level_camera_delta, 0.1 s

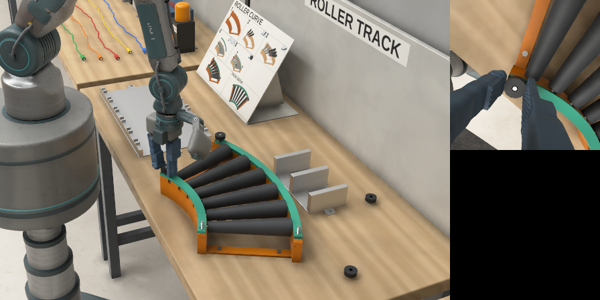R -117 905 1366, 0 100 0, 81 0 -59, 28. Base. Camera 1838, 1 52 85, 100 -3 0

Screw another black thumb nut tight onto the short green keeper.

R500500500500501500512 B500500500
